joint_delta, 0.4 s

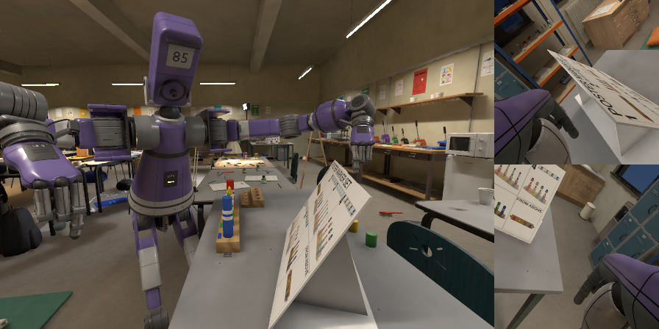R joints 116 80 -80 121 84 -63 18, 472 -271 1035, 0 0 -100, 90 43 0, 24, tips 16 19 125, 15 74 126, 6 43 74, -10 41 66. L joints 121 68 -81 60 118 -85 -62, 531 445 1062, 0 -1 -100, -57 82 -1, 29, tips 15 -16 124, 15 -77 126, 6 -43 74, -10 -40 66. Torso joints 420. Base. Camera 913 -209 1181, -83 54 -15, 55 84 -1

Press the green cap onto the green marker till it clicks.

R500500500499500500500499t500500500i500500500m500500500r500500500 L353489502496500676511501t500499500m500500500r500499499 B500500500
